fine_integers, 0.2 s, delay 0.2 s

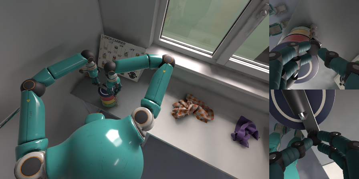R 321 -182 221, 0 0 -100, 28 -96 0, 7, tips 0 -11 144, 12 13 146, -12 13 146. L 448 -99 224, -1 -2 -100, 94 -33 0, 10, tips 0 15 146, 12 -14 147, -12 -11 146. Base. Camera -151 -88 997, 47 -24 -85, -41 -91 4
32070,-18233,22137,31086,4468,-49,687,0,-1094,14369,1151,1321,14579,-1152,1285,14616,44772,-9904,22436,25498,18084,-323,998,0,1463,14569,1151,-1383,14654,-1152,-1106,14602,0,0,0

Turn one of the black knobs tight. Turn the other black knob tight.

31983,-18214,22440,30753,6362,-78,0,0,-894,14269,1152,1015,14477,-1152,765,14416,44706,-9863,22467,24312,19732,-145,1977,0,1457,14574,1151,-883,14554,-1151,-3614,15203,5,8,2
